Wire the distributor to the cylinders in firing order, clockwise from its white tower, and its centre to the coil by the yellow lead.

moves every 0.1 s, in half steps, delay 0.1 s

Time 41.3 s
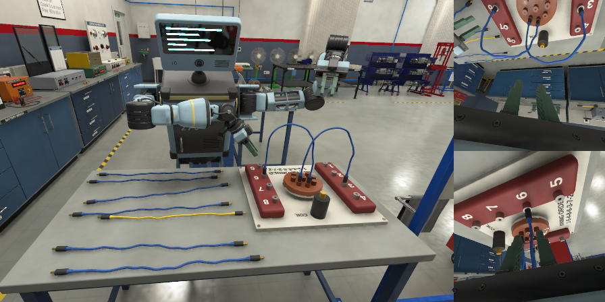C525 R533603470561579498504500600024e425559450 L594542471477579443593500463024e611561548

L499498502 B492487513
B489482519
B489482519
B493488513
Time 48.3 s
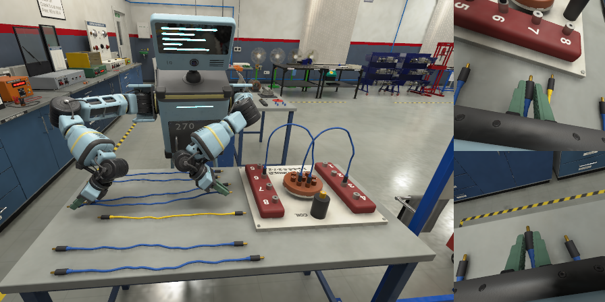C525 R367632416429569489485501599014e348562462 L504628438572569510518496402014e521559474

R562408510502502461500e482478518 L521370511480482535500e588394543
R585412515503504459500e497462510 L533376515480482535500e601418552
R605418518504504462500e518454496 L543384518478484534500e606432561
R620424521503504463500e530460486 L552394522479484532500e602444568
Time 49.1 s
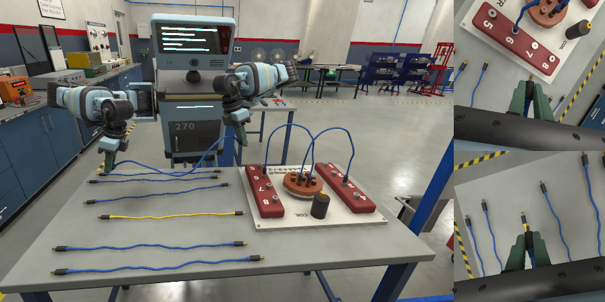C525 R405598424474597495490503599014e351547464 L519580446531595497546483413014e561527498

R634450524501502471500e560476475 L561432525485488524500e575508568
R636456525503502472500e561478478 L563440526485488524500
R637458523501502471500e568482477 L563442526486488522500
R638460524501502471500e571482480 L563444526486490522500
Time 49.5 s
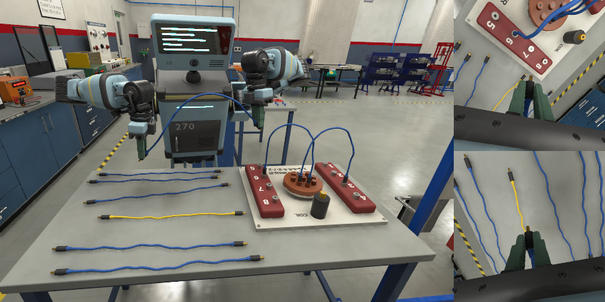C525 R430589429493600496492503600014e364541458 L531567451515598489555482418014e577528513

R637462526503502472500e574482484 L565448527486490522500
R637464526503502472500e580486485 L565452527486488522500
R640466525501502471500e582494486 L565452527486488522500
R638468524501502471500e582496490 L565458527486488522500
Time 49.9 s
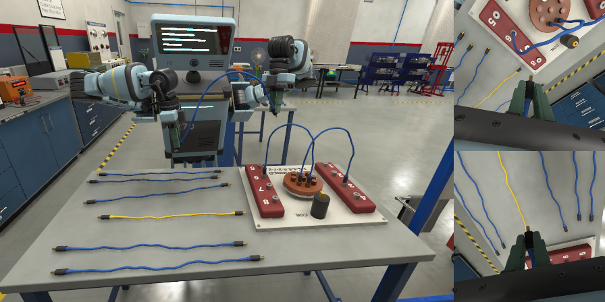C525 R464579435515599499494502600014e381538454 L546554457497597478566485426014e588531528

R638470524501502471500e583494496 L565460527485488524500
R640472525501502471500e586498499 L565462527485490524500
R640474525501502471500e589502503 L568464526484488523500e527540543
R640478525501502471500e589508506 L568472526485488524500e525550538
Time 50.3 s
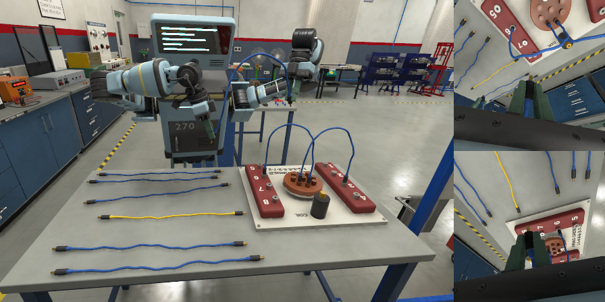C525 R494572441535594500496502600014e399537453 L560545463483593467574490433014e595538540

R642484526500502469500e585512510 L568488526484488526500
R637504523500502469500e583524509 L563514526484488526500
R612526519500502473500e561534504 L551560519486488522500
R579550514501502480500e541538499 L537606512490492515500
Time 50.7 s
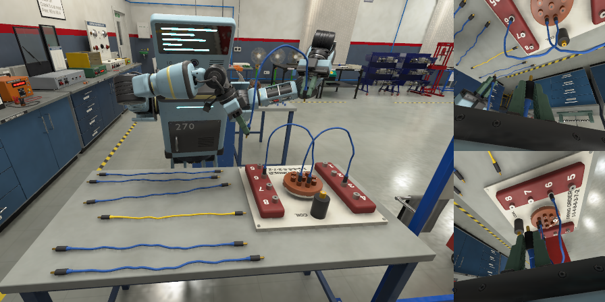C525 R524570447554584501498500600014e418540455 L574543468470583454581497441014e600549550

R540568505501500489500 L518630505495496506500
R516574499 L505636498
R507574499498500499500 L497636494
R507582499 L497638494
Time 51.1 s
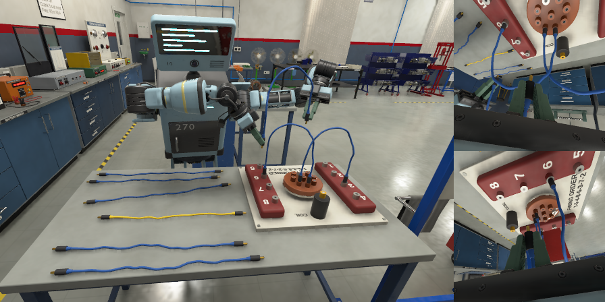C525 R535582449562579502498500600014e424548454 L579569470466579449583500444014e602564565

R515586501e511540497 L496638491
R521588502e520540501 L493636487500498500500
R531592500e535546507 L488626480
R538596501e544552511 L485614477
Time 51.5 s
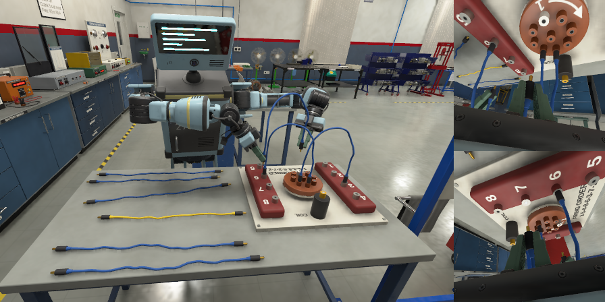C525 R539600449562579501498500600014e427557453 L577598468466579449583500444014e602569572

R538574501 L485582477
R531552500 L489552483
R518526500 L492524489
hold
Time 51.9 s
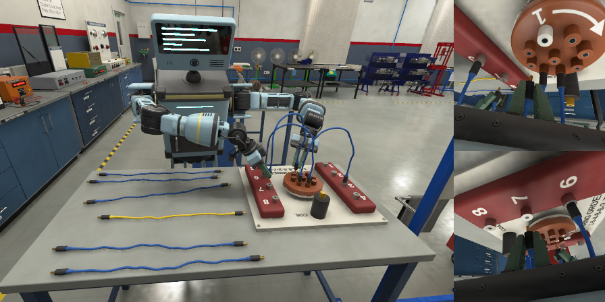C525 R546616449562579501498500600014e435566456 L574617463466579449583500445014e602570568

R500500500
hold
hold
hold
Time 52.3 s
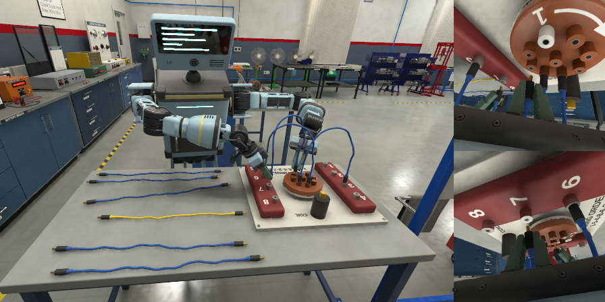C525 R547618449562579501499500600014e436567457 L574618463466579448583500445014e602570568

hold
R499504502 L497506501
R499510502 L496512500
R500512500 L496516500
R500508500 L498512499
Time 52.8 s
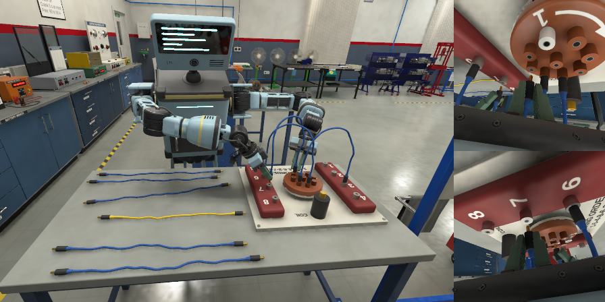C525 R547619450562579501499500600014e436568457 L573619463466579449583500445014e602570568

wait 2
L500500500
hold
R500500500
R500504500 L500504500
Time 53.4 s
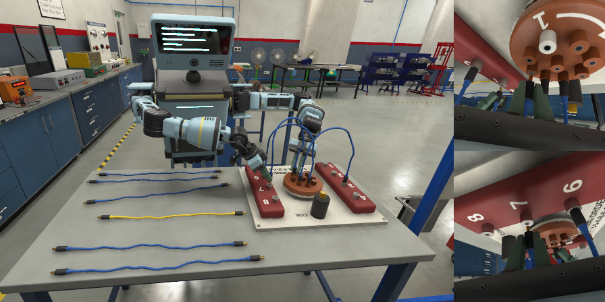C525 R547620450562579501499500600014e436569457 L573621463466579448583500445014e602570567

R500508500 L500508500
R500512500 L500512500
R500514500 L500514500
R500518500 L500518500501500498500
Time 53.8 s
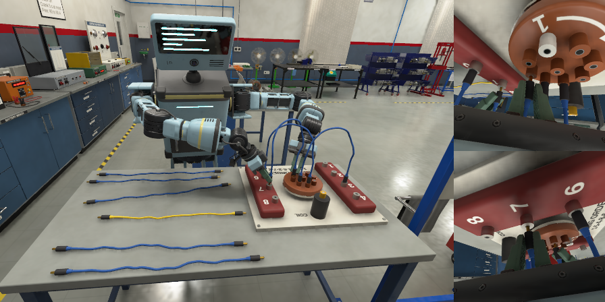C525 R547621450562579501499500600014e436569457 L573622463466579449583500445014e602570567

R500524500 L500524500
R502530501501500503500 L500532500504500497500
R502530501502498505500 L501532498505500498500
R502532501501498507500 L501534498
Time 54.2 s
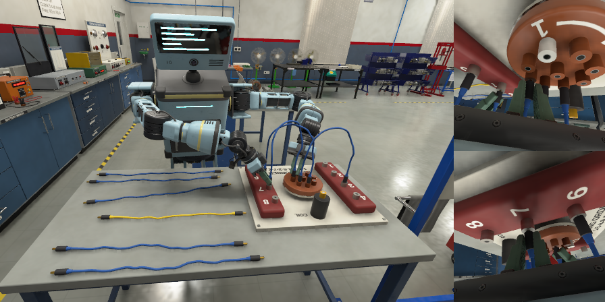C525 R547624449562578500499501600014e436571457 L573624463467579448583498445014e602570567

hold
hold
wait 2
R502516501500500504500 L500516500504500500500
R500508500501500503500e502492501 L500508500
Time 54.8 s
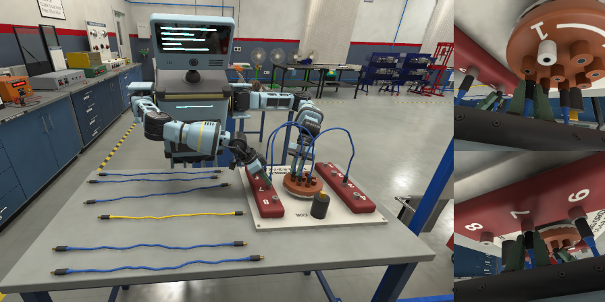C525 R547625449562578501499500600014e437572457 L573625463466579448583499445014e602571567

R500502500 L499502502502500501500
R500496500 L499496502
hold
R500496500500500500500
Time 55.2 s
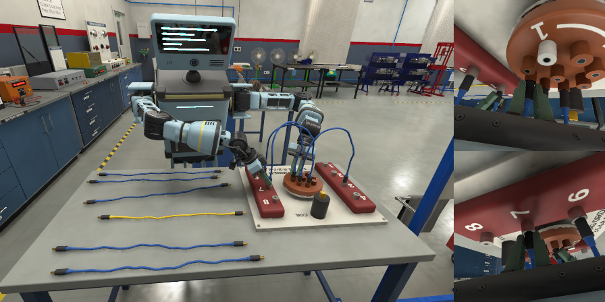C525 R547625449562579501498500600014e437571457 L573625463466579448583500445014e602571567

hold
hold
R500498500499500497510 L499496502500500500510
L499498502
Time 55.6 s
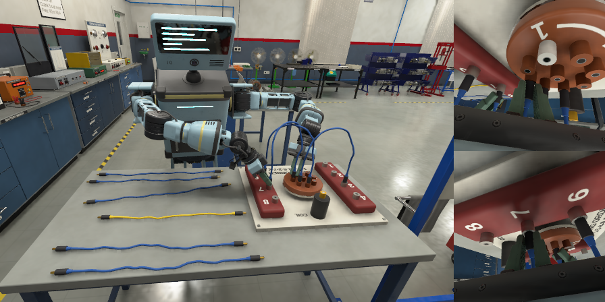C525 R547625449561579501498500600015e437571457 L573625463466579449583500445014e602571567

R497502501500500500500
hold
hold
R497498501 L502500501
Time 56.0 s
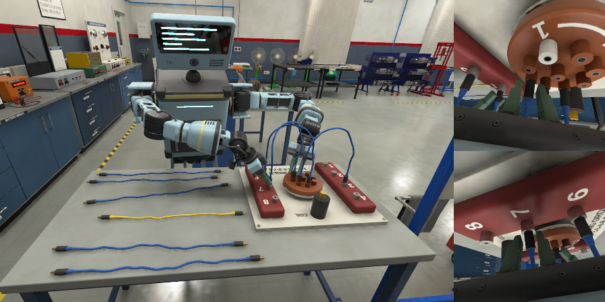C525 R547624449562579501498500600024e437571457 L573625463466579448583500445024e602570567

R488484501 L505486507
R478468500 L509468514
R469450500 L510444519
R462440499 L513420523
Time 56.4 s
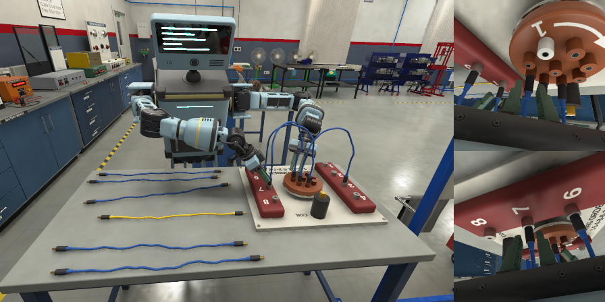C525 R544620449562579501498500600024e434568455 L574620465466579449583500445024e602570569

R467436499e463456488 L512396520
R473442500 L510386516
R479450501 L507380513
R485458499 L504380509501502503500
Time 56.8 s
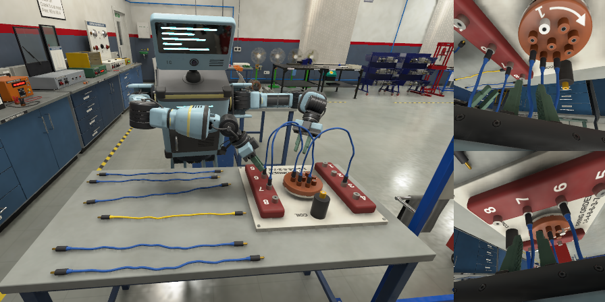C525 R537607449562579501498500600024e426560453 L577598469467579448584499445024e601570573

R491462500 L502380505
R494464499 L501378503
R496466500 L501378503
R496470500e498492499 L501378503e501458455
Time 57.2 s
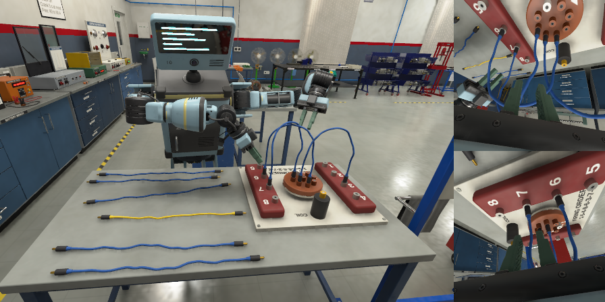C525 R535599449562579501498500600024e424556452 L578575470466579449583500445024e602566567

R498472499e496482503 L499382502
R496474498e498476504 L499380502
R498476499 L499398502
R500482500 L500420500
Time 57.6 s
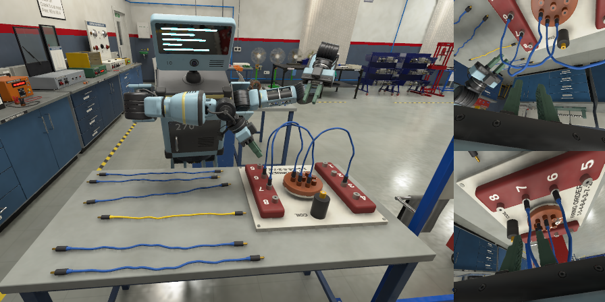C525 R534592449561579501498500600024e423552453 L578546471466579449583500445024e602556557

R500492500 L499456497
hold
hold
L502502501
hold
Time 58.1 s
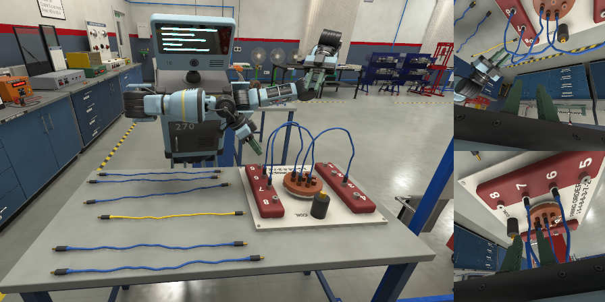C525 R534590449562579501498500600024e423551453 L578538470466579449583500445024e601551552

L500500500
B501498503
B503492512
B506485521
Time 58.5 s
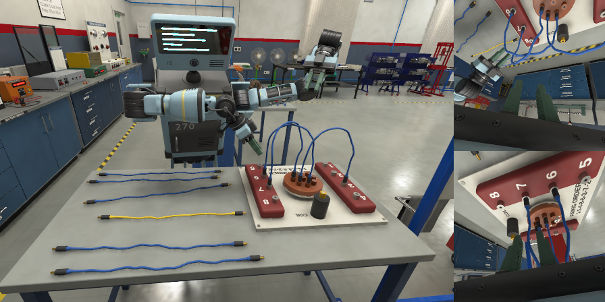C525 R534590449562579501498500600024e423551453 L578538471466579449584500445024e600551552

B507482524
L495498497500502500500 B505486519
hold
hold
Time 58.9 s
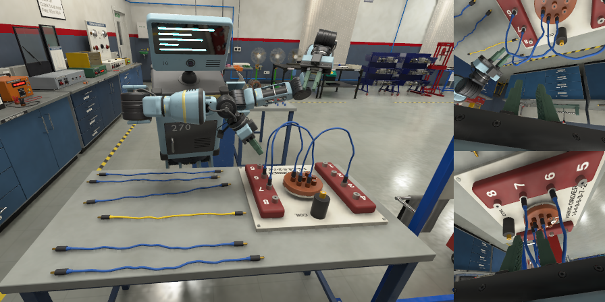C525 R534590450562579505492500600024e424551447 L576538474469579447587500450024e595551557

hold
R502500501
L495500497
hold
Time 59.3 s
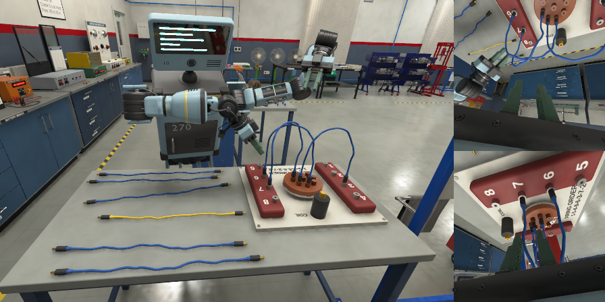C525 R535591451561579505491500600024e424551447 L578538475469579447586500450024e595551558

hold
hold
hold
hold
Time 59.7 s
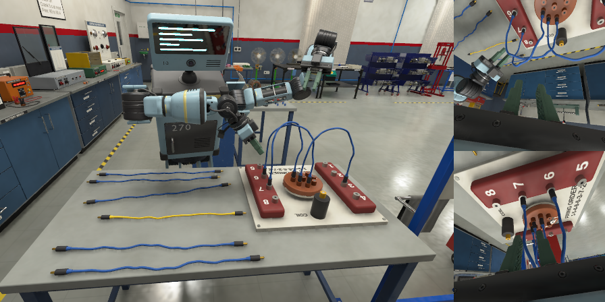C525 R535590451561579505491500600024e424551447 L577538475469579447586500450024e595551557

R463502490499500511516 L482504486505504491516
R424506481498500521500 L465510473512510481500
R389510470499500529500e436478485 L448518462517514475500
R372516465497500532500e430474487 L440526455519516472500
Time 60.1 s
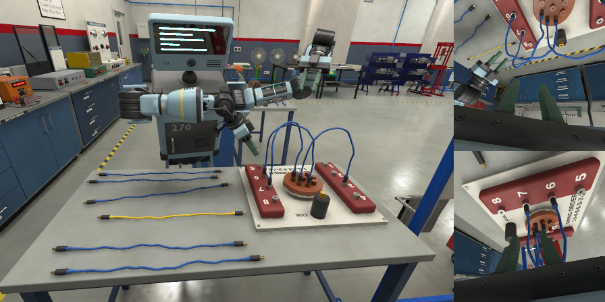C525 R528591449555583504491500600040e419549446 L574539472473583451585496447040e594548553

R364518466498500535500e422476489 L437532452517516471500
R362518467498500535500e424480490 L437534452517516471500
R361520464499500533500e423490492 L439540453519514472500
R361520464499500533500e422492498 L437542452518514473500
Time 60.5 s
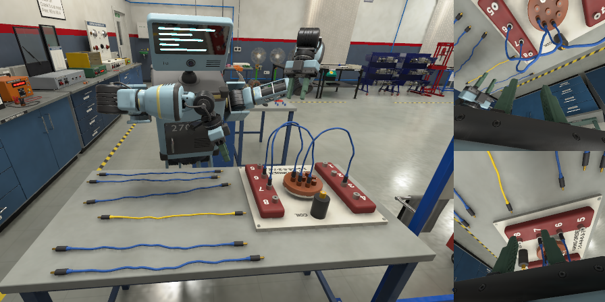C525 R499595442534594502492500600040e403545443 L561545462487593466576487436040e590541540

R361524464499498533500e423494501 L437548452516516474500
R362524467497498532500e426494504 L439550453516516472500
R362526467497500532500e428494508 L442552452516514472500
R361528464496500534500e435498509 L440558451518514473500
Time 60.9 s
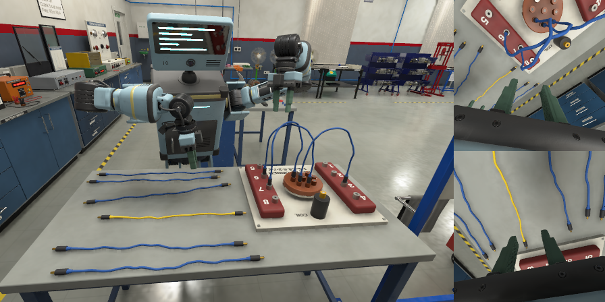C525 R470599434512599501491500600040e387543443 L548555452503598479565482426040e582535524

R363530465498500535500e441502510 L439564453518514473500
R364530466498500535500e442502513 L439566453516516472500e432486427
R364534466498500535500e446508513 L441574454517516471500e422484428
R364534466497500537500e452508511 L441574454518518469500e415496425
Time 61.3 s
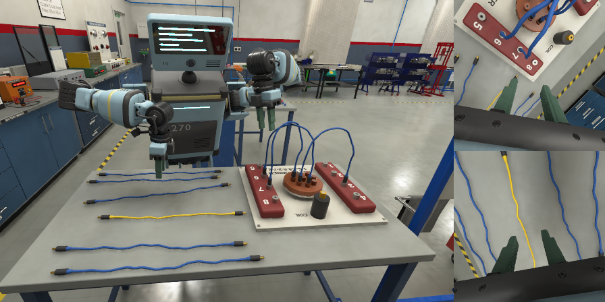C525 R441606426488599499491500600040e373544445 L535569442522597491552481417040e569533507

R366540467498500539500e461512509 L442592455521518468500e405508422
R371544467497500541500e470514505 L447602455522520466500e395518423
R385548470496498543500e484518501 L455610461523520465500e395536428
R400550475495498545500e502520492 L461616466521520464500
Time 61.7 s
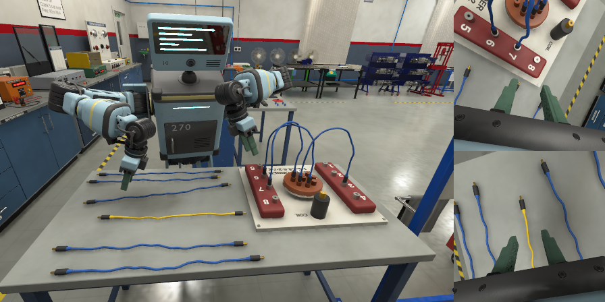C525 R412614419461592497491500600040e363546448 L523588432544590501536484408040e549534490

R422554482495500545500e522522484 L473622475521520464500
R447552486496500543500 L484624483523520465500
R470550493497498541500 L497624494522520466500
R488546496495498536500 L503614499518518469500
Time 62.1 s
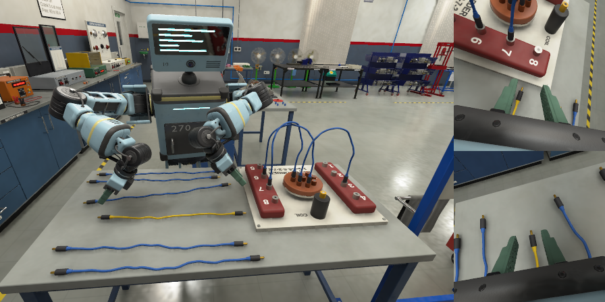C525 R396624415437577494491500600040e367551445 L517610426565576507521491403040e529550477

R496544500497500523500 L504598502513512480500
R497534501499500511500 L501574503
R500518500 L500540500
hold
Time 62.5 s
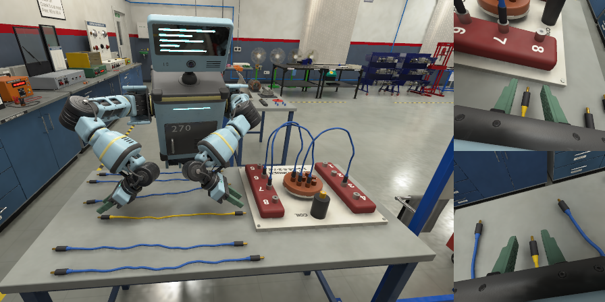C525 R393633414422562493491500600040e376558441 L518632426578561508509501400040e520566474

hold
L500500500500500500500
L500500500
R499504502500500500486 L500502500500500500486
R499514502 L501514498
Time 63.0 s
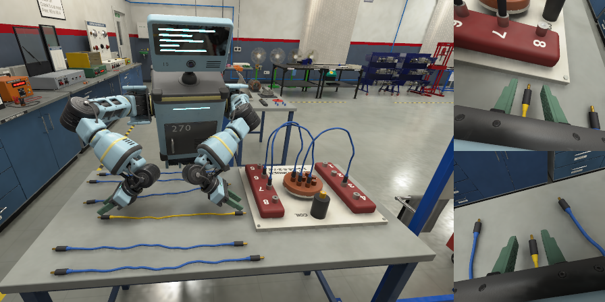C525 R393635414421561493491500600040e376559441 L517636426578562507509500400040e520567474

R499528502500502500500 L502528496500502500500
R500534500 L500534496
R498534499 L499534497500502500500
R500530500 L500530500
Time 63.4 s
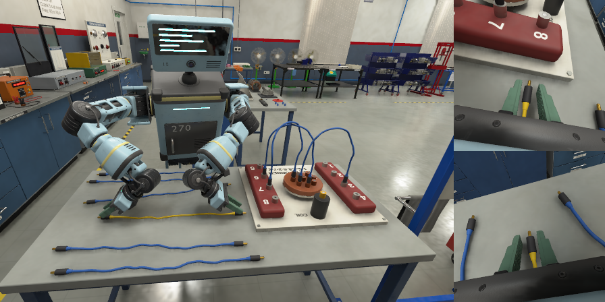C525 R393641414421561493492500600026e377562440 L518641425578562507508500400026e519571473

R500524500 L499524502
R500514500 L500514500
R500506500e506498501 L500506500
L500502500
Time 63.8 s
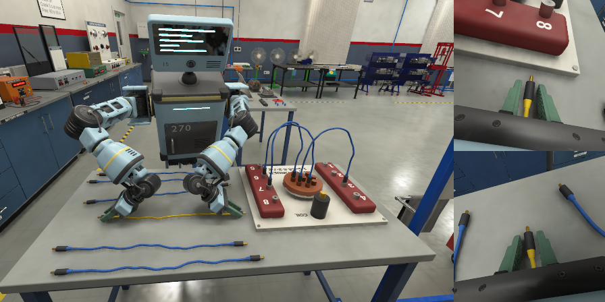C525 R393645414421561493492500600026e378565440 L518646425578562506508500400026e518574473

hold
hold
R500500500500500500474 L500502500500500500474
hold
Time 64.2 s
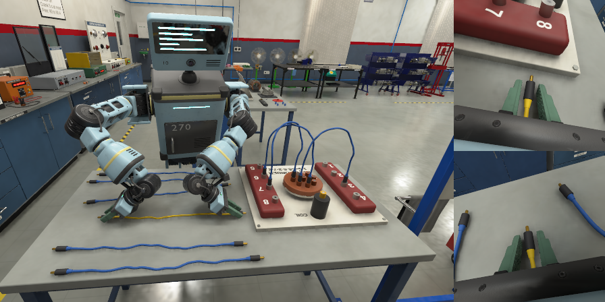C525 R393645414421561493492500600026e379565440 L518646425579562506508500400026e517574474

hold
hold
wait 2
R500480500501500498500 L500476500
R501458498500502496500 L500446500498498504500
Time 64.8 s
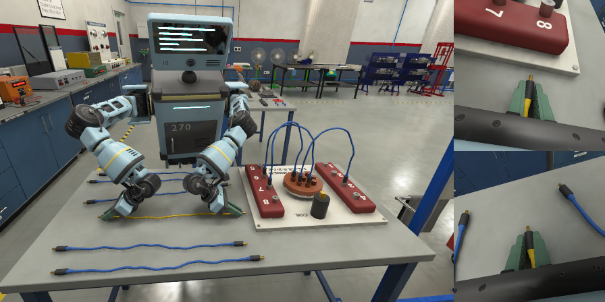C525 R393645414421561493492500600014e379565440 L518646425579561506508500400014e517574474

R503434499496506482500 L497414496492494516500e538424504
R506420501494510472500 L496396498486488527500
R518408496492512462500 L492378498482484536500
R530404491491512457500e439446531 L492374498479482541500
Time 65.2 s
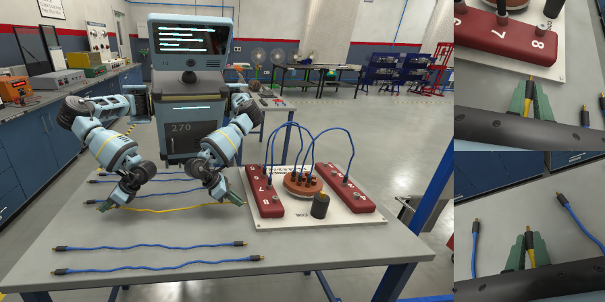C525 R394632414429570494495503600014e370556443 L517630425572570506512496401014e525561475

R548402482491514452500 L491372495478480543500
R565402475490514450500 L489372494477478544500e561428538
R581406465489514452500 L488376494476478546500e556440540
R593408460489514452500 L488380494476480546500e553450541
